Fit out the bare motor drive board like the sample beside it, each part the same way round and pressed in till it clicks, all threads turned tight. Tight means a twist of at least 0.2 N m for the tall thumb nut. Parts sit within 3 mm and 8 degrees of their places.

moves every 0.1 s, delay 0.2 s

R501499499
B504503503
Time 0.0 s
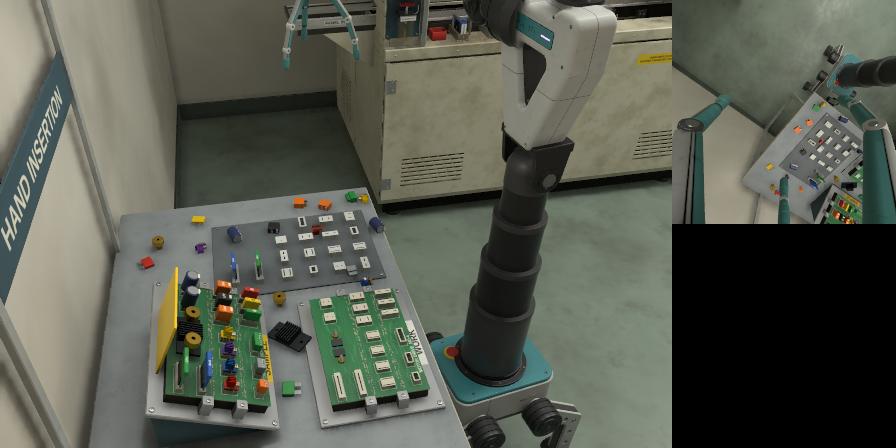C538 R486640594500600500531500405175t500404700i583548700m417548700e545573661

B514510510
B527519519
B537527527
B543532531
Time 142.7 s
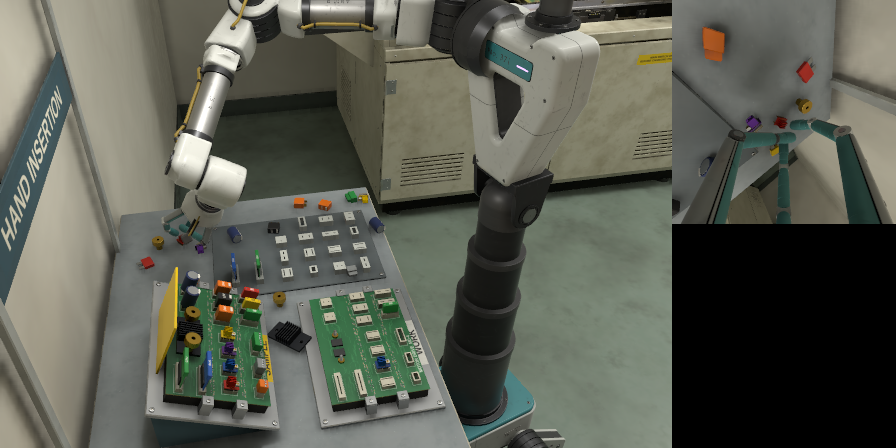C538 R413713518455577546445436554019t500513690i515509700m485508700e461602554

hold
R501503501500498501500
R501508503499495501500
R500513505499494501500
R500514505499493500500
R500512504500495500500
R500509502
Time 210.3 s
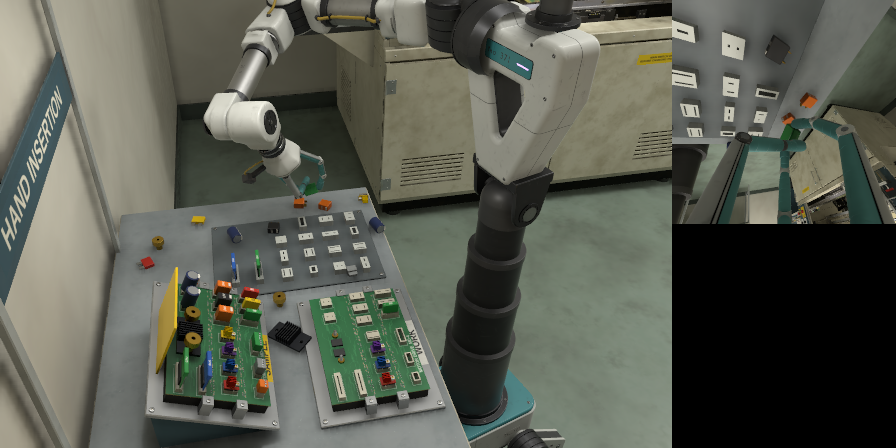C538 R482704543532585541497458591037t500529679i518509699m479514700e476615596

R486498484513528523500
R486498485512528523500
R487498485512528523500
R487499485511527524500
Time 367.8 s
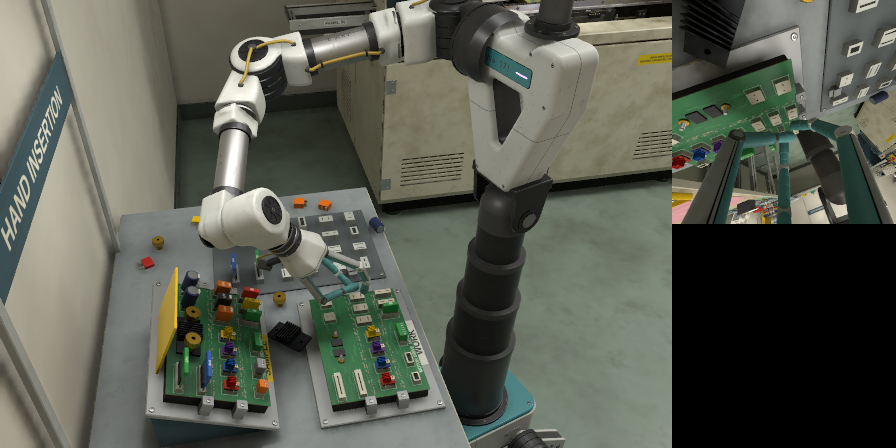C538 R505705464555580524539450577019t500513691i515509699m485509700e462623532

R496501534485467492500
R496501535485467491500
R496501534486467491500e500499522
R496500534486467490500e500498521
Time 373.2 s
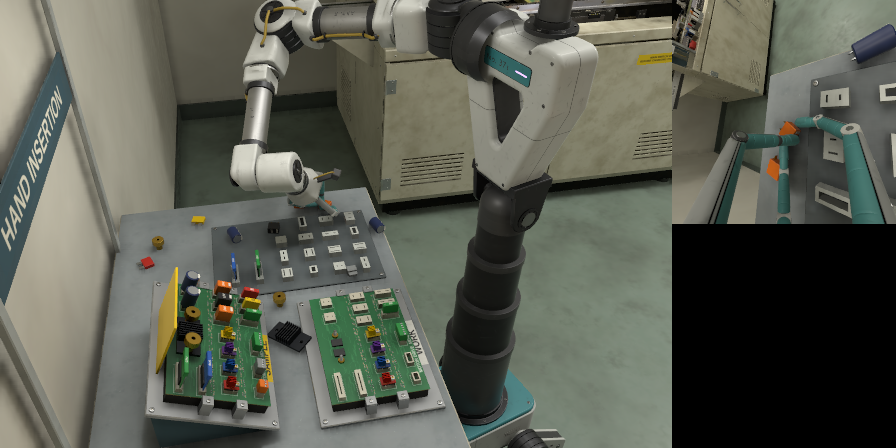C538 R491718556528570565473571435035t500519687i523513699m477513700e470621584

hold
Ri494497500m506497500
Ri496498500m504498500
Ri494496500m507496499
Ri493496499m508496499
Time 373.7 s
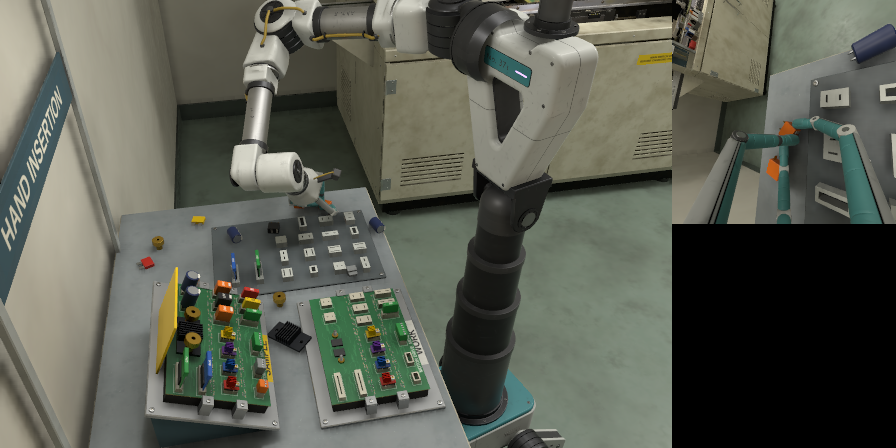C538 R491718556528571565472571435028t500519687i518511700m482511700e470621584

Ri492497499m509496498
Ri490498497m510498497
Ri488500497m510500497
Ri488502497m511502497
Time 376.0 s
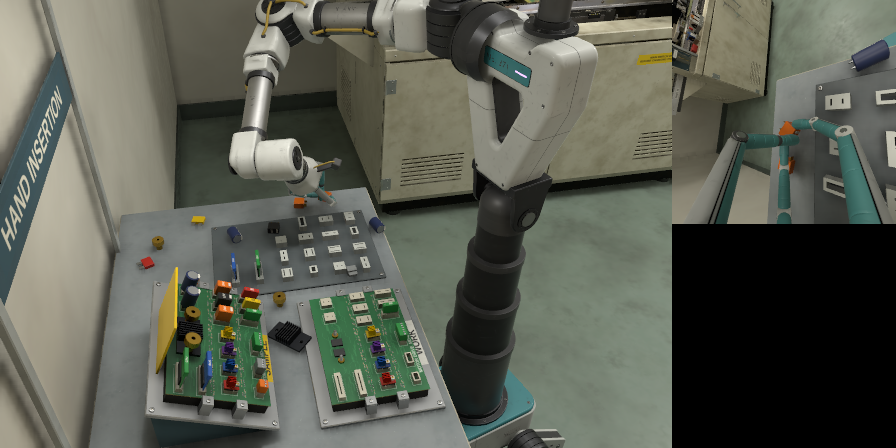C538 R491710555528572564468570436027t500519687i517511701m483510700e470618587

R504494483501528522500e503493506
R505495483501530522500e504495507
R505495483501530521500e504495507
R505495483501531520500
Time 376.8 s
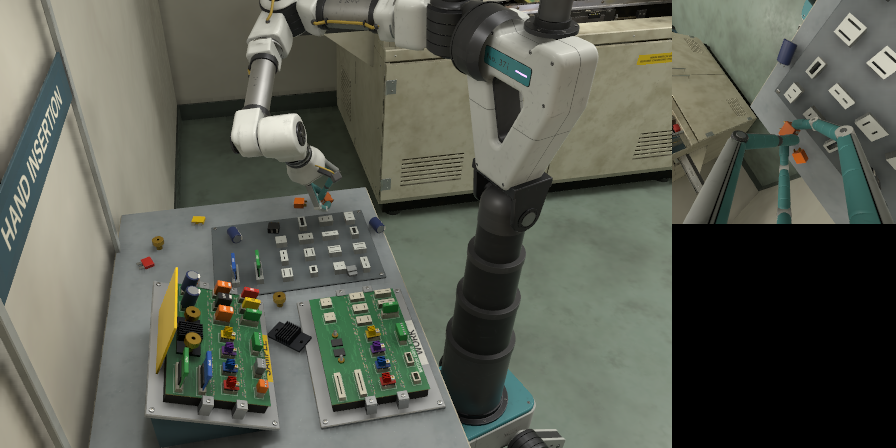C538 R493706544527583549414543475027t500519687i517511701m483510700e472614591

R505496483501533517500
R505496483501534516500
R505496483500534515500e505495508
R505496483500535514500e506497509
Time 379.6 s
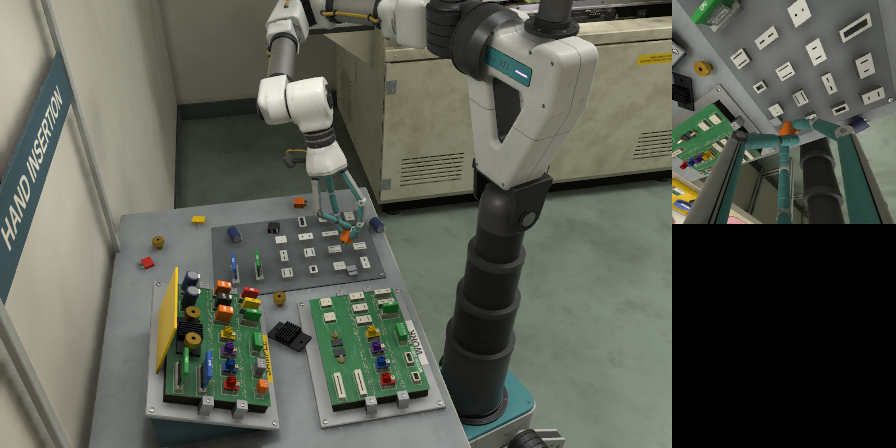C538 R501702502520596479579497561027t500519687i517511701m483510700e480613603

R505497483497536491500
R505497483497536490500
R505498483497535489500
R505498483497535487500
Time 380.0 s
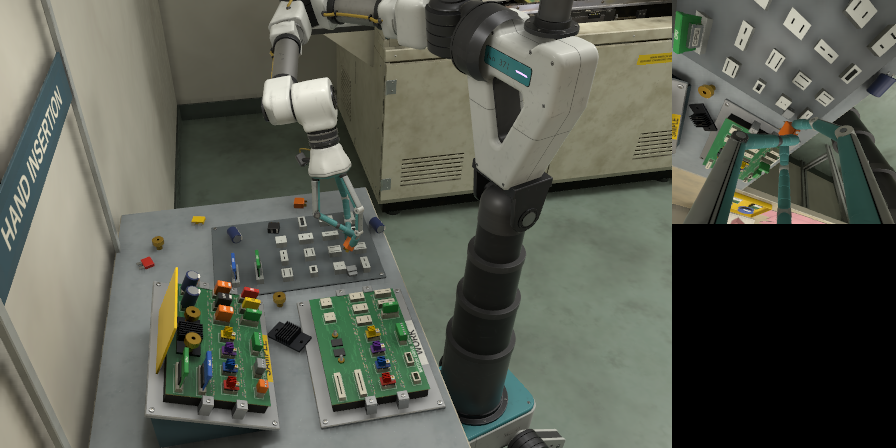C538 R502701496518593469596490526027t500519687i517511701m483510700e481614604

R505498482497534487500
R505498482497534486500e504502505
R506497482497534485500e503501504
R506498483497533484500
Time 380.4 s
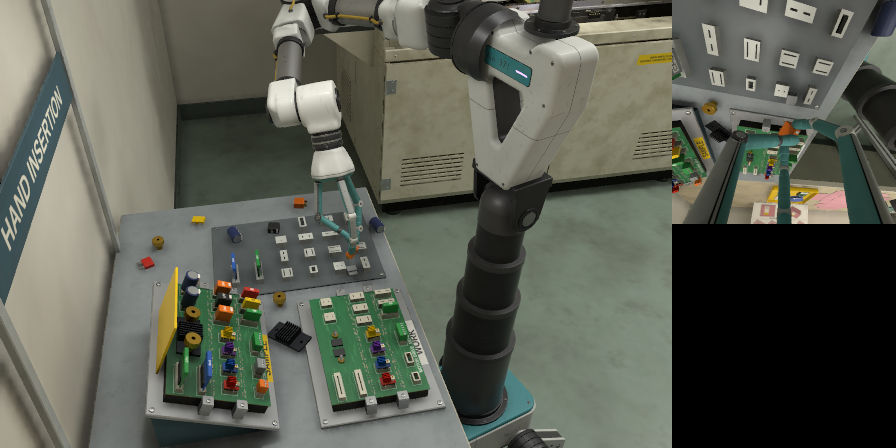C538 R503700490517590459596476488027t500519687i517511701m483510700e482616605

R505497482496533483500
R505498483496532482500
R505498483496532482500
R505498483496531481500
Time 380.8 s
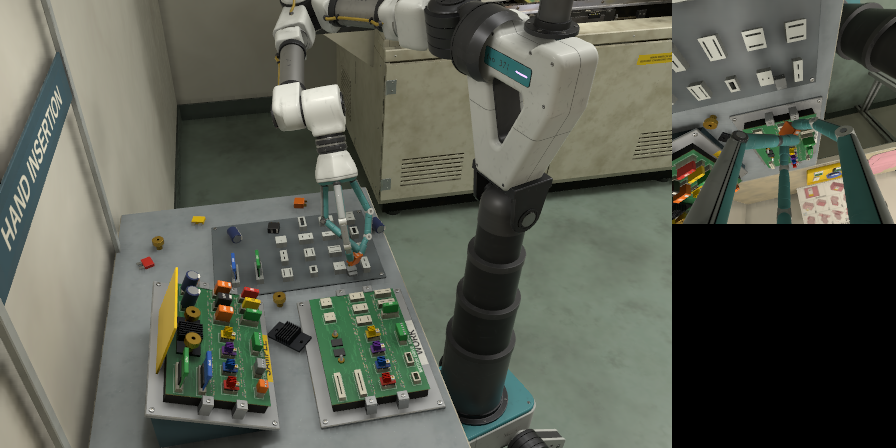C538 R504700485516586451583462460027t500519687i517511701m483510700e482617605

R506498482496531480500
R506498483496530480500
R506499483496528480500
R505504485496524482500
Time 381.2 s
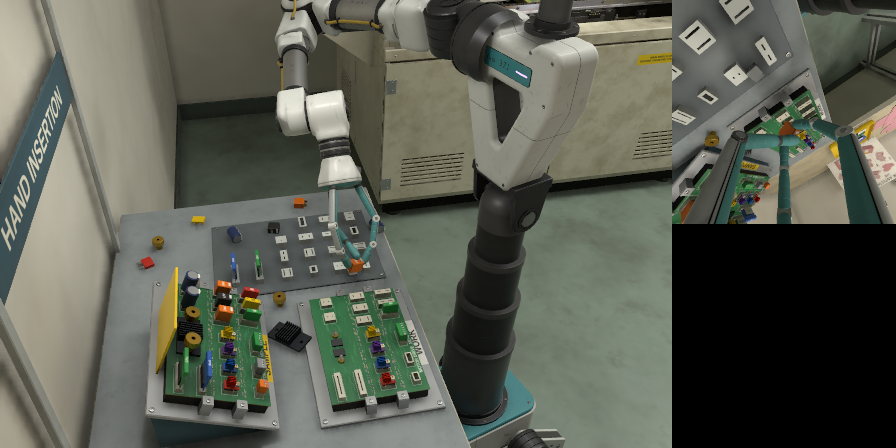C538 R505699478515580441551443435027t500519687i517511701m483510700e483620605

R504511488497520485500e501507499
R503520492498513490500
R502526495
R503521498
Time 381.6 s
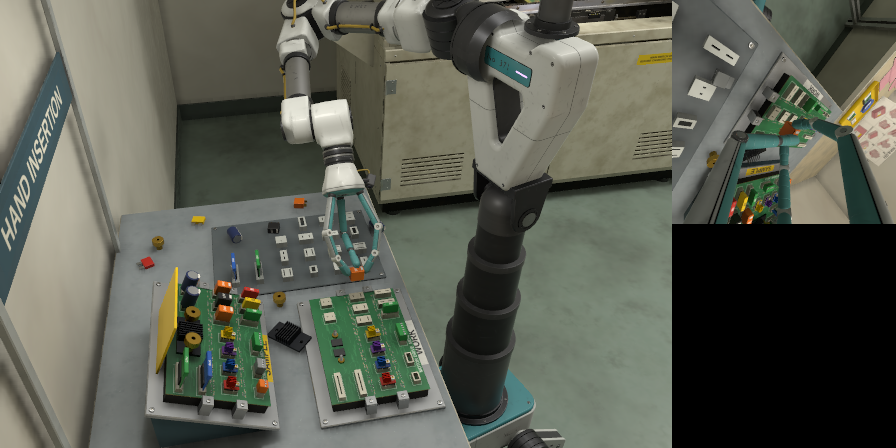C538 R506700473513575435520434428027t500519687i517511701m483510700e483623604

R503512499
R502504500500501500500
hold
hold
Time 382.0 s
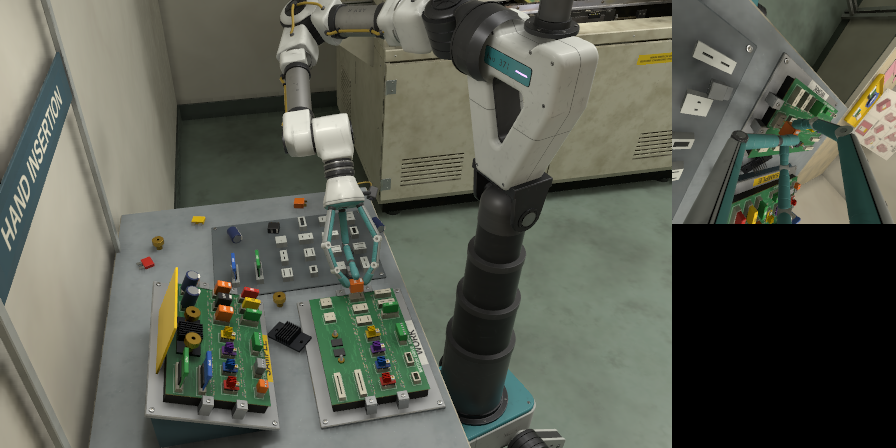C538 R506707472513574434516433428027t500519687i517511701m483510700e482625603

hold
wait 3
R502501499498499500500
R502503499496498500500
R502504499496498500500
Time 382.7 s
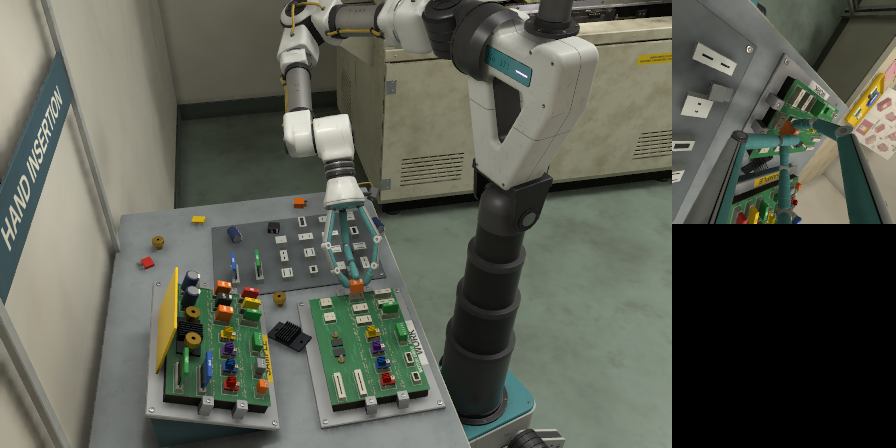C538 R506707472513574434515432428027t500519687i517511701m483510700e482626603

R502504500497499501500
R502503499
R502502499
R502502498
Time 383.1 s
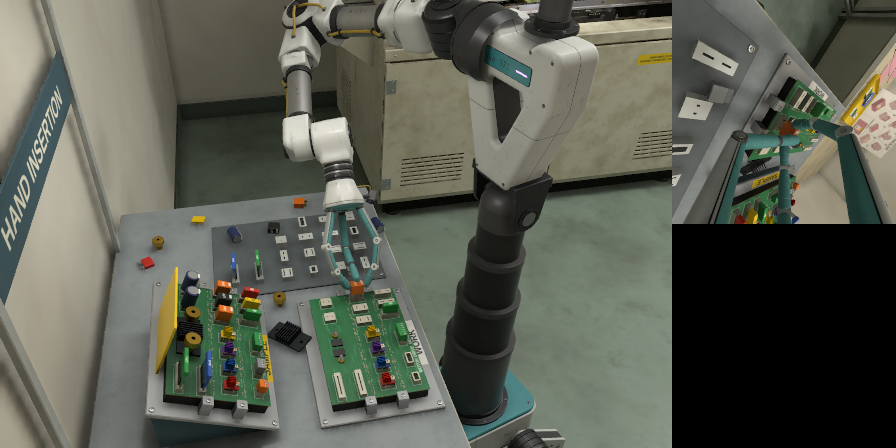C538 R507708472514571431516430431027t500519687i517511701m483510700e483626604

hold
R502501498
R502501498
R502502499
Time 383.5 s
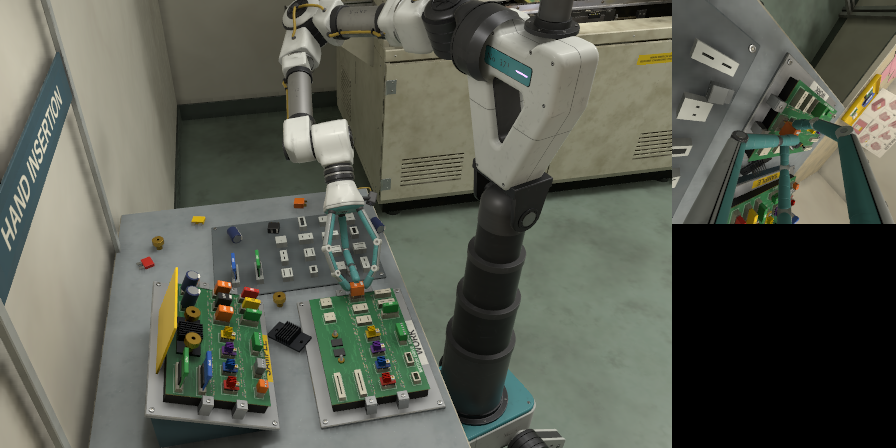C538 R507709472514571431516429431027t500519687i517512701m483511700e484627604

R502503499
R502504499
R502505499
R502506499
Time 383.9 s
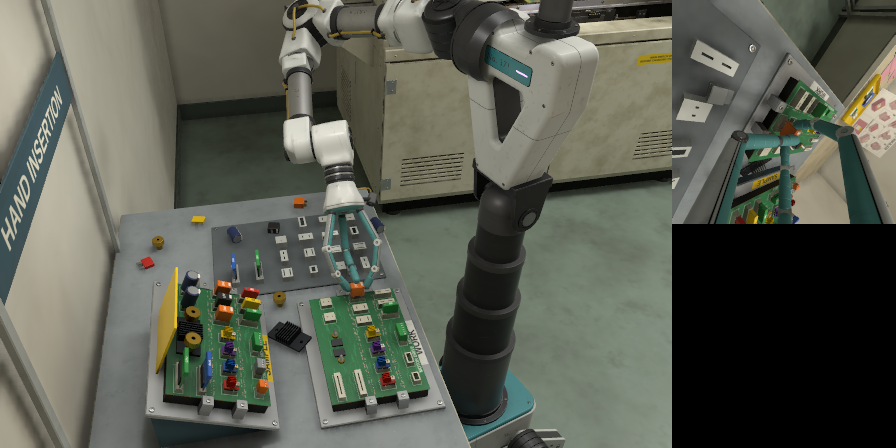C538 R507709472514571431516429431029t500520687i517513701m483512700e483627604

R502506500t500498501
R502506499t500496502m511496497
Rt500494503i489495497
Rt500492504
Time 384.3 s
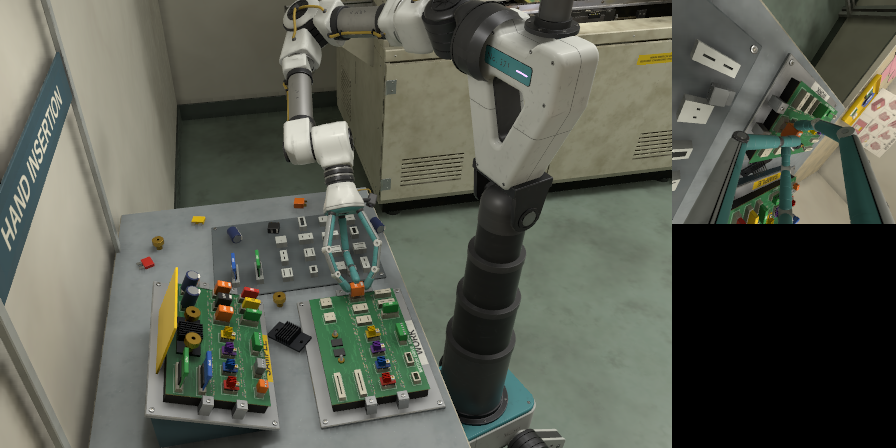C538 R507710472514570430517429432031t500521686i517514701m483513700e484627604

Rt500490506
hold
hold
Rt500497503i506504500m494504500
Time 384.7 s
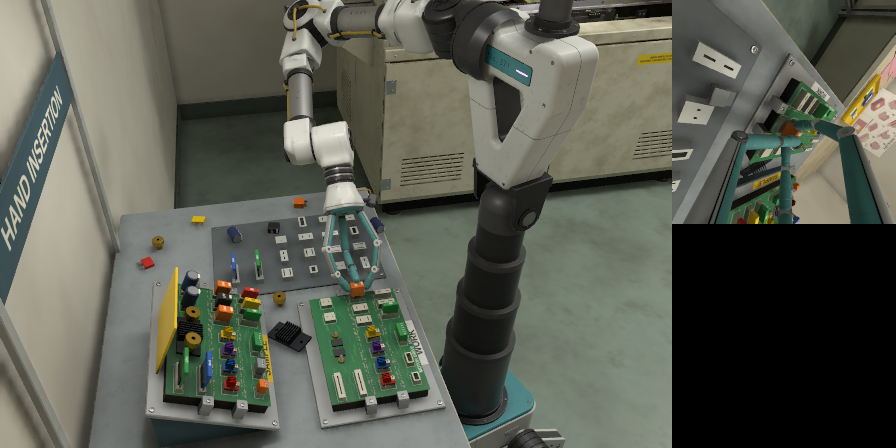C538 R507710472514570430516429432030t500521685i517514700m483513700e484627604

Rt500496504
Rt500495504
Rt500490506
R502502499t500490506i499499500m501499500
hold
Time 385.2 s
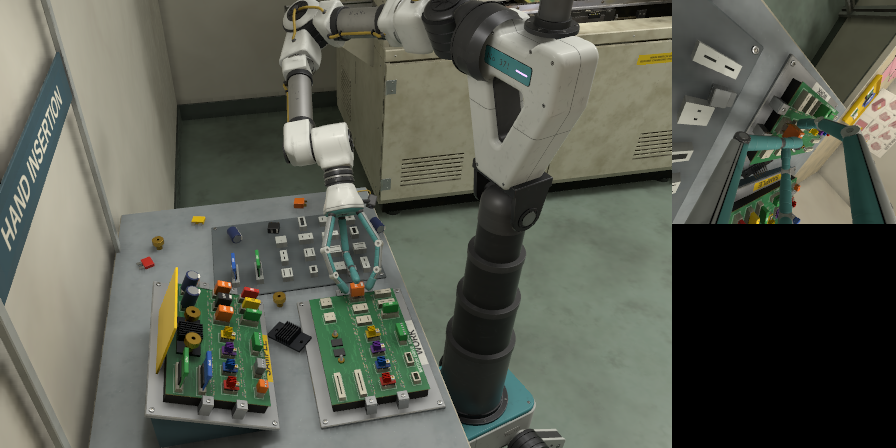C538 R507710472514570430516429431041t500525684i522517700m478517700e484628604

Rt500490506
Rm501499500
hold
hold
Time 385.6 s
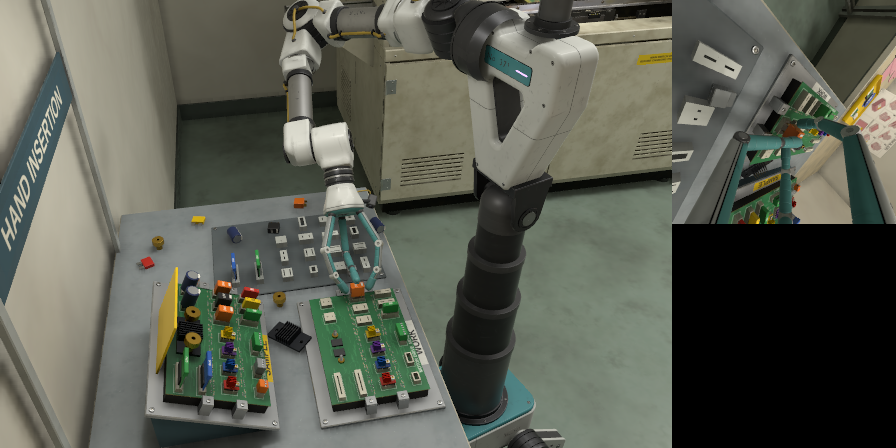C538 R507710472514570430516429431039t500524684i522517700m478516700e484628604

R502504499t500484509
R502505499t500480510
R502507499t500477512
R501508499t500476512
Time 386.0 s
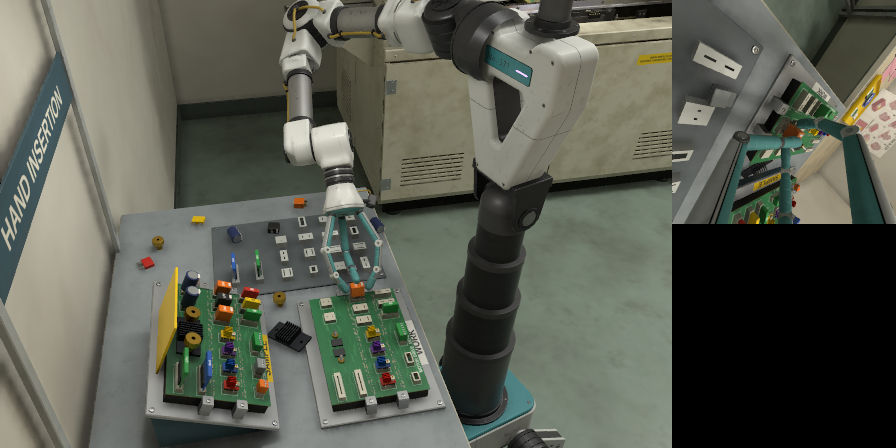C538 R507710472514570430516429432038t500523685i522517700m479515700e484628604

R501509498
hold
hold
hold
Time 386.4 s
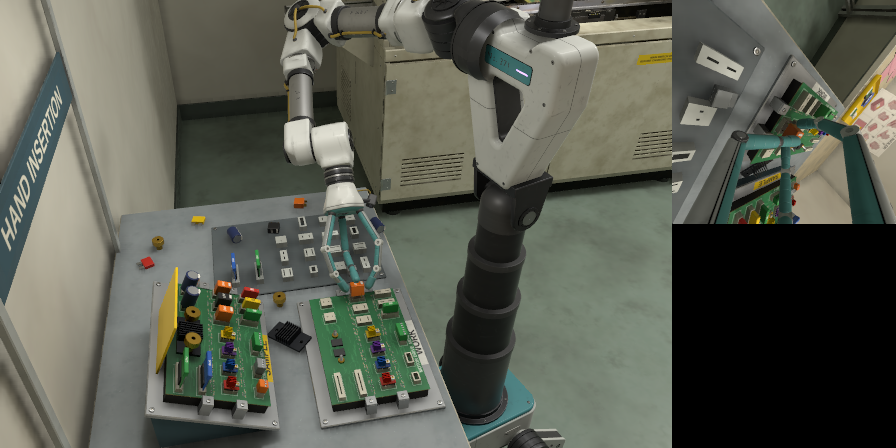C538 R507710473514570430517428432037t500521685i522517700m479515700e484627605

hold
R502509496
R502510495
R502511495
R502512495t500477512
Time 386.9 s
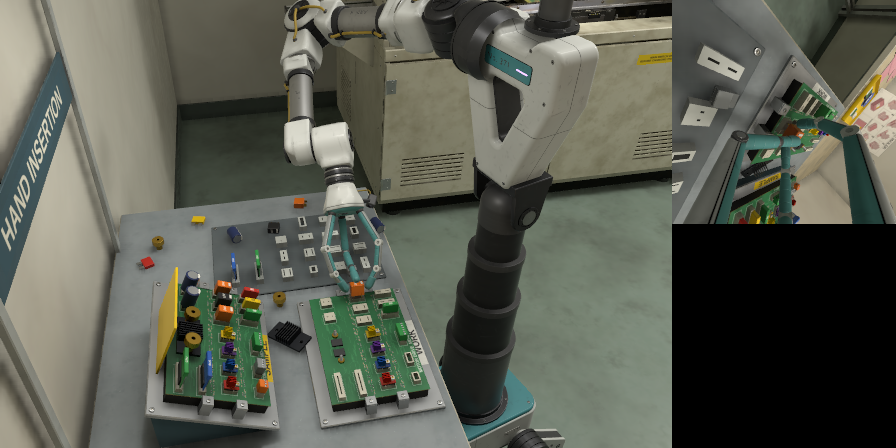C538 R507710473513570430517428432037t500521685i522517700m479515700e484628605

Rt500477512
Rt500477512
Rt500477512
Rt500478512
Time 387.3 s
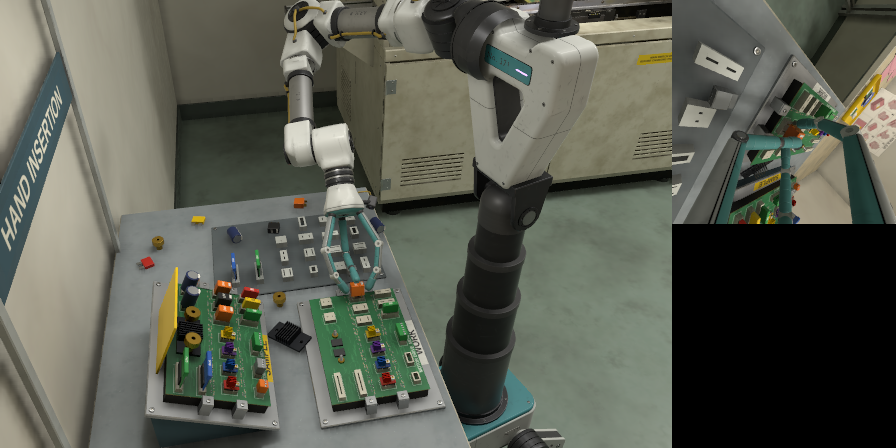C538 R507711473513569429517428432038t500523683i522517700m479515700e484628604

hold
hold
R502504497t500478513
R502499497
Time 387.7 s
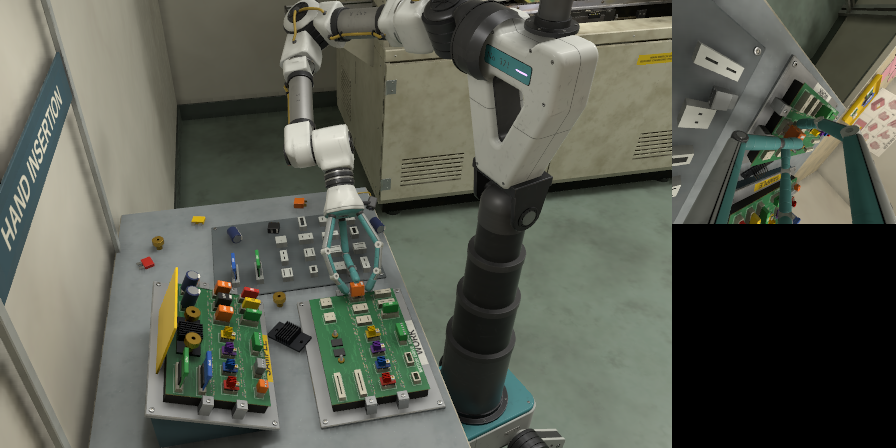C538 R507711472513570429516428432039t500524681i522517700m479515700e484628604

R502499497
hold
R502503497t500483510
Rt500486509
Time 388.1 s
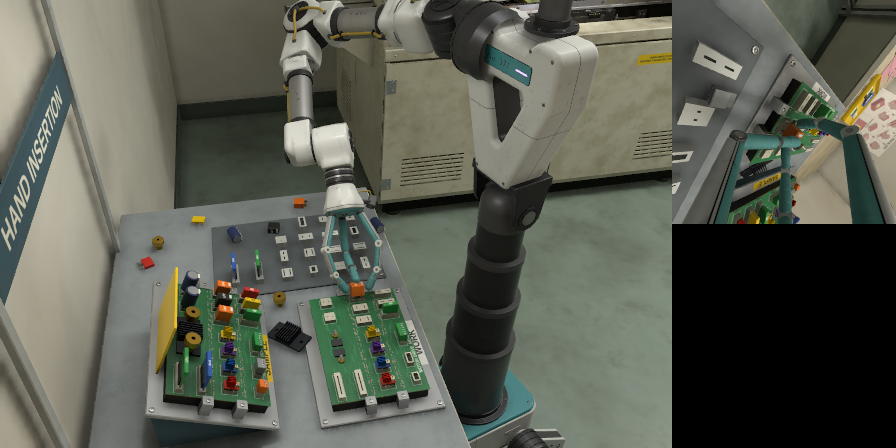C538 R507710472514570430517429432036t500520684i522517700m479515700e484628604

Rt500490508
Rt500492508
Rt500494507
Rt500491508
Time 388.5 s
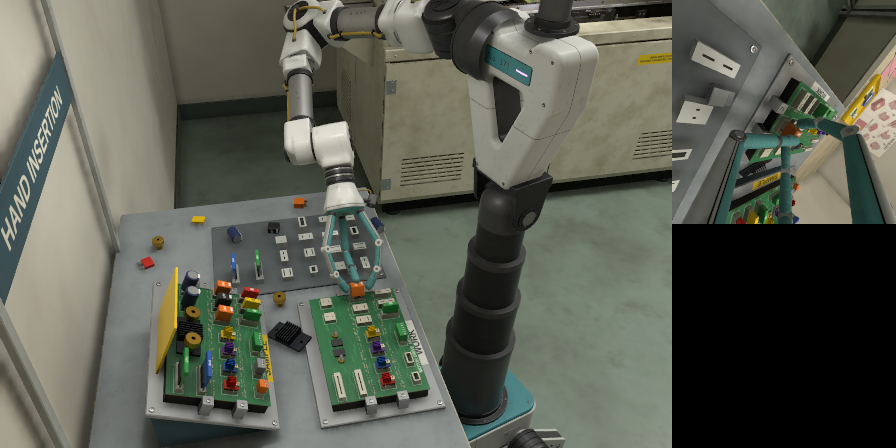C538 R507710472514570430517429432036t500520685i522517700m479515700e484628604

Rt500487509
Rt500482509
Rt500480509
Rt500482507
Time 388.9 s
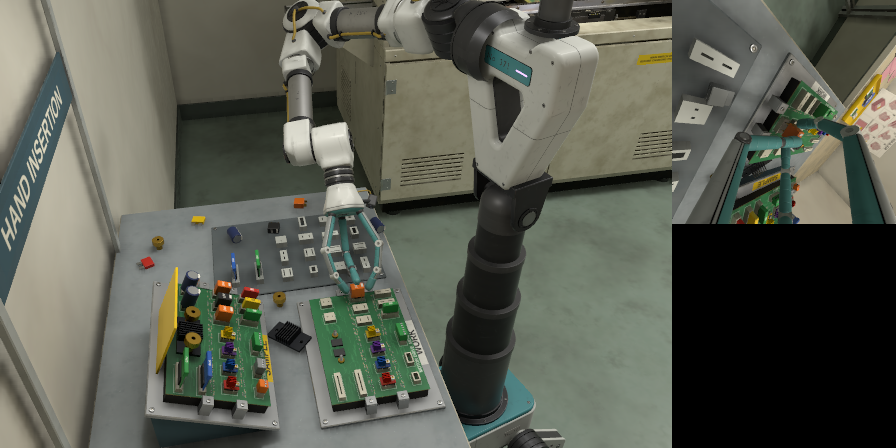C538 R507710472514570430517429432038t500524686i522517700m479515700e484628604

Rt500482507
Rt500481508
Rt500482509
Rt500483510
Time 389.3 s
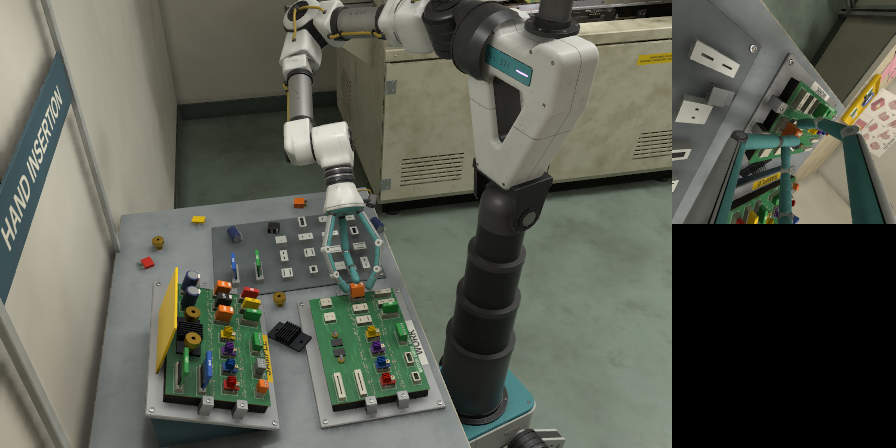C538 R507710472514570430517429432036t500520686i522517700m479515700e484628604

Rt500487509
Rt500495504
R502503498t500498503
R502499498t500498503
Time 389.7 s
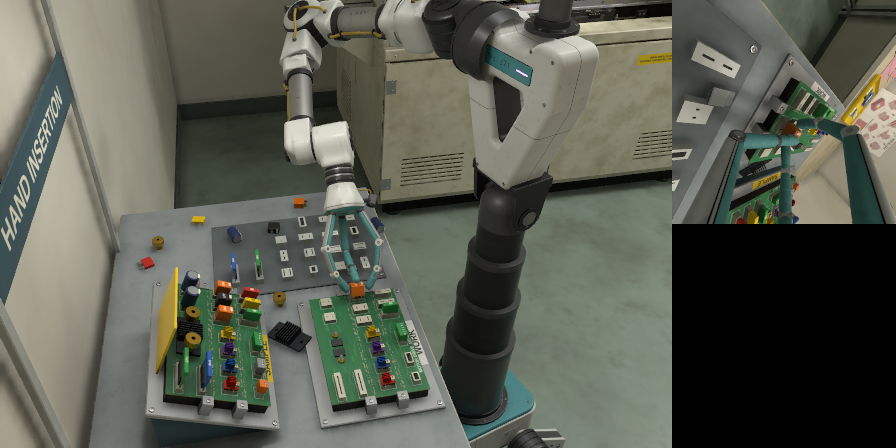C538 R507710472514570430517429432035t500518686i522517700m479515700e484628604

R502497498
Rt500495504
Rt500493504
Rt500493504
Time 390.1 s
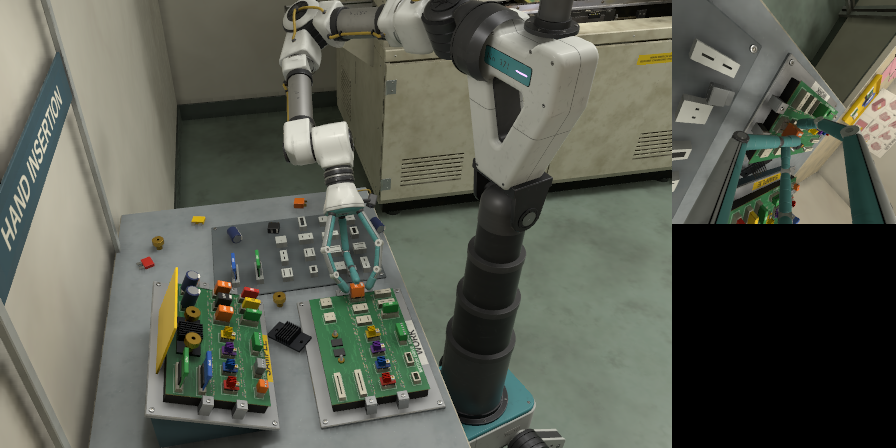C538 R507710472514571431516429431037t500521686i522517700m479515700e484628604

Rt500492503
Rt500493503
Rt500495502
Rt500496502i494493499m505494500
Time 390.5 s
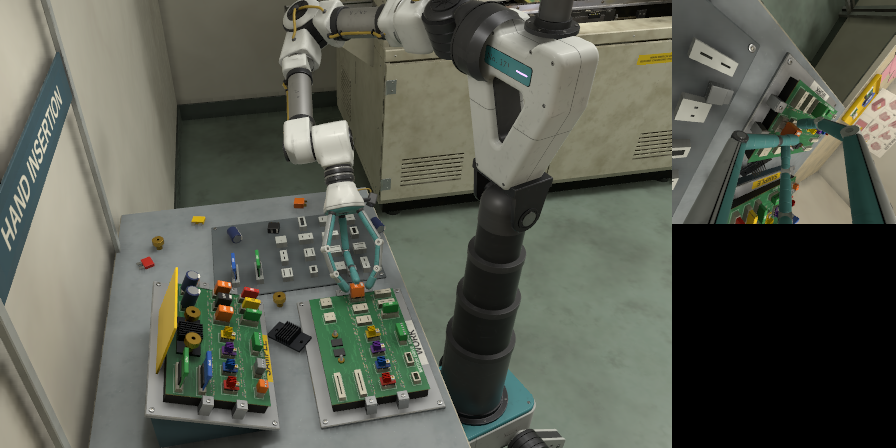C538 R507709472514571431516429431035t500519687i522517700m479515700e484628604

Rt500498502
Rt500499502i495494499m505495500
Rt500500502i495495499m505496499
Rt500501501i494493499m507494498
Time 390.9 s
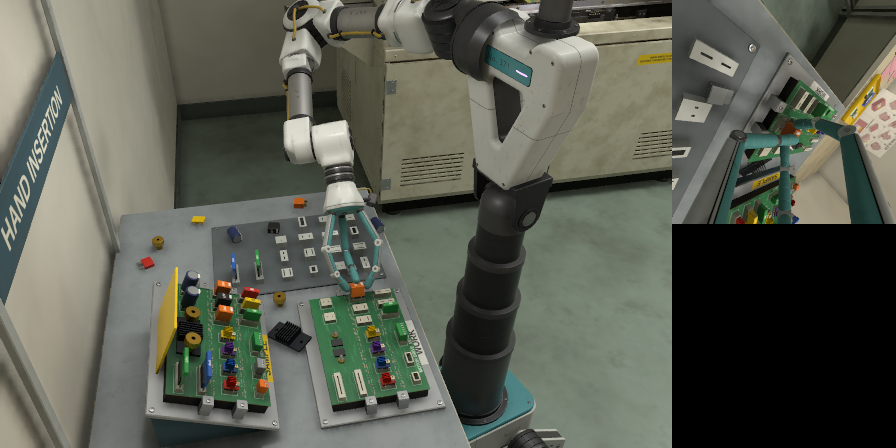C538 R507709472514571431516429431030t500518687i519513700m481512700e484628604

Rm509493497
Rt500500499i492494498m509494497
Ri490497497m510496497
Rt500499498i488499497m510499497
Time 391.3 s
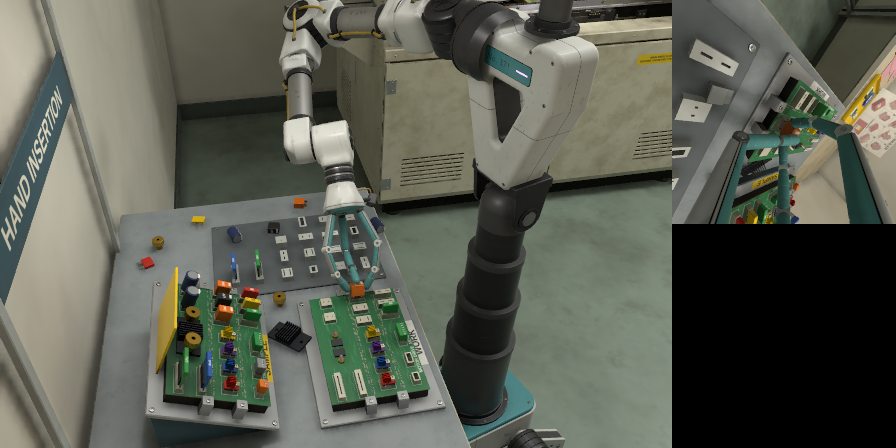C538 R507709472514571431516429431027t500520688i518509700m483509700e484628604

hold
hold
R502498499
R502495499
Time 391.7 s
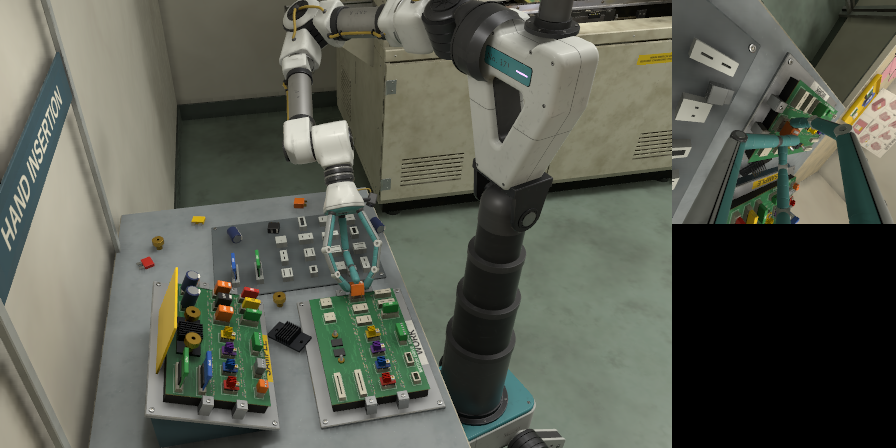C538 R507709472514571431516429431025t500519686i518507700m484507699e484628604

R502493499e500493503
R502491499
R502493499
R502495499
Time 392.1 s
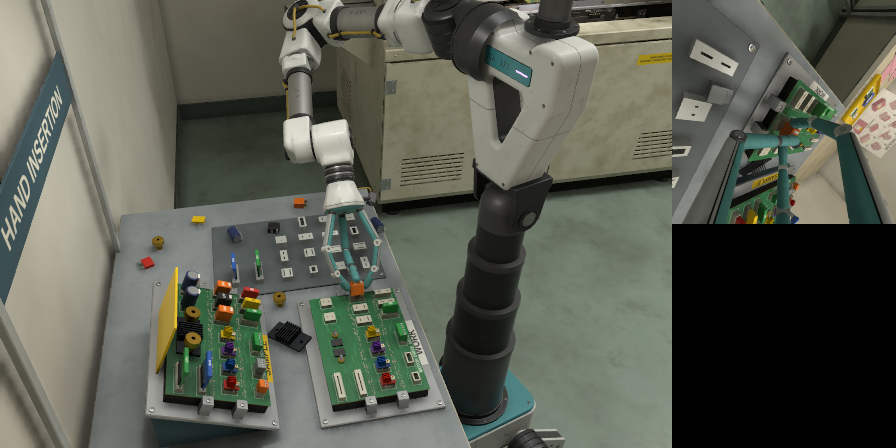C538 R507709472514571431516430431025t500519686i518508700m483507699e484627604

hold
hold
hold
hold
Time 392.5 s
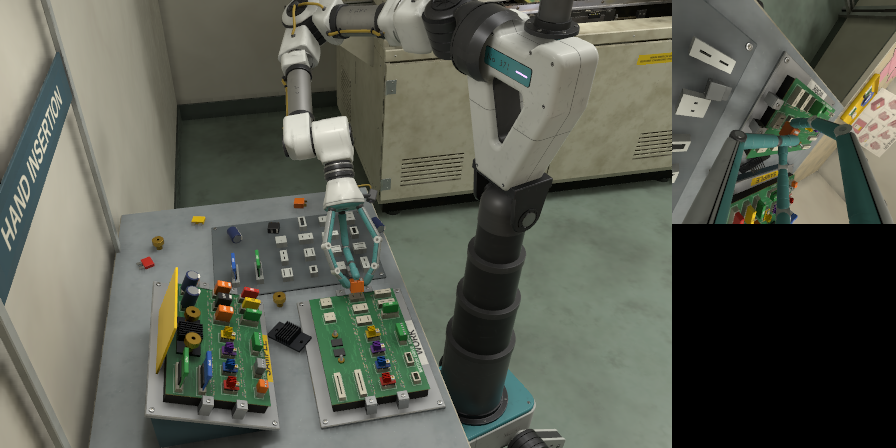C538 R507707472514571431516430431025t500519686i518508700m483507699e483626604

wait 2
R502500498503500499500
R502500498507500499500
R502501497509500499500
R501501497510500499500
R502501498508500500500
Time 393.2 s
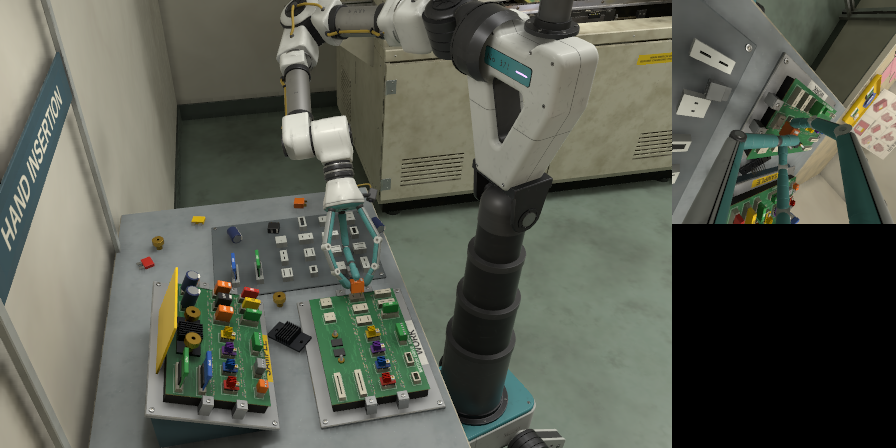C538 R507707472514573434516432428025t500519686i518508700m483507699e482626603

R501501499505500500500
R502502500
R502502500
R502502499
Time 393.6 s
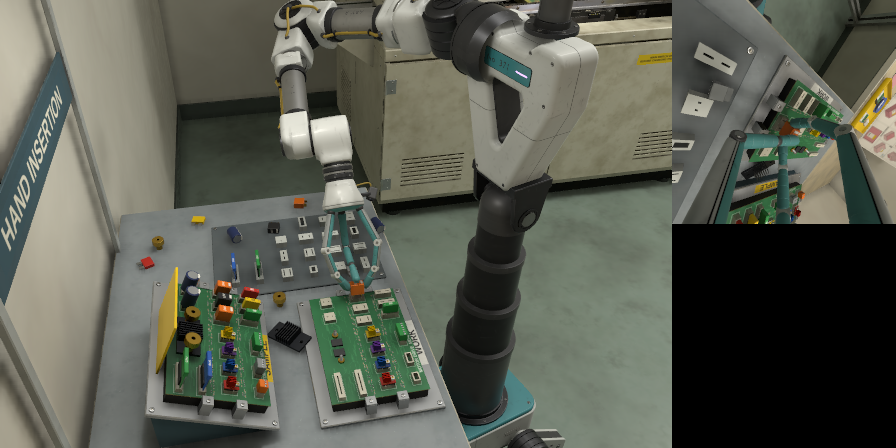C538 R507708472515578440516438423025t500519686i518508700m483507699e479626599

hold
R501501498
hold
R501503499
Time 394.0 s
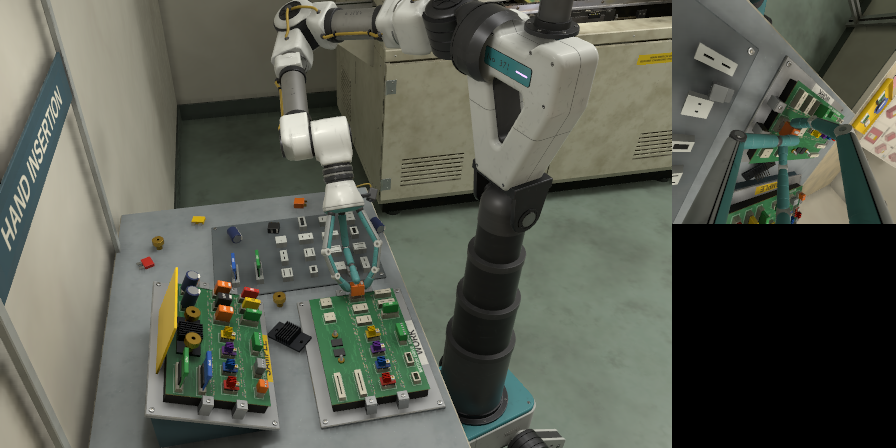C538 R507709472515579440516438423025t500519686i518508700m483508699e479626598

R501504499
R502505499
R502505499
R501506499
R501507499t500500502
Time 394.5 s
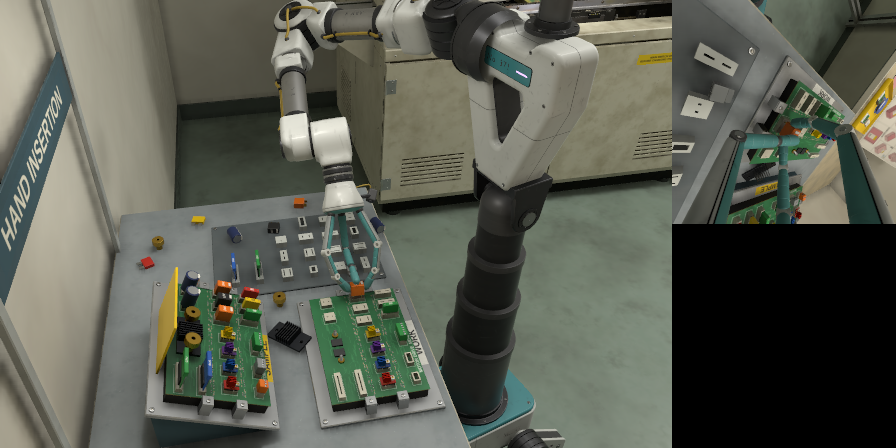C538 R507709472515578440516438423025t500519686i518508700m484508699e479627598

Rt500501502
Rt500502502i489496497
Rt500498503m510496497
Rt500494504
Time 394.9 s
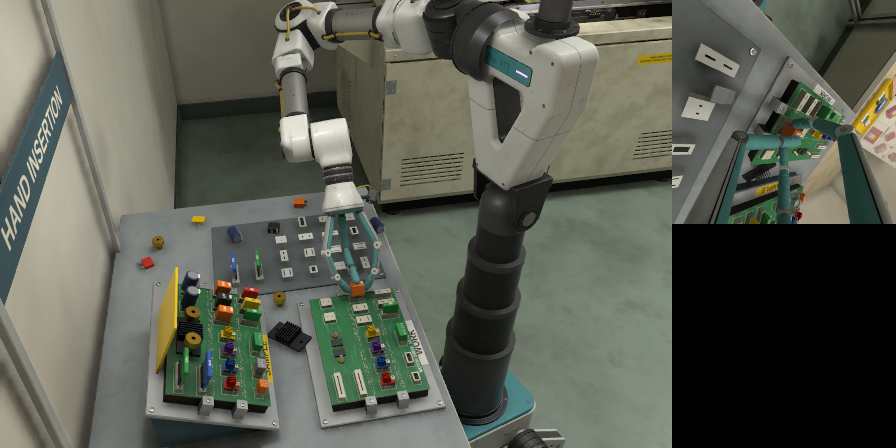C538 R507710472515578439516438423028t500522685i518509700m484509699e479627598

Rt500491505
hold
Rt500494502i506504500m494504500
Rt500494502m495504500
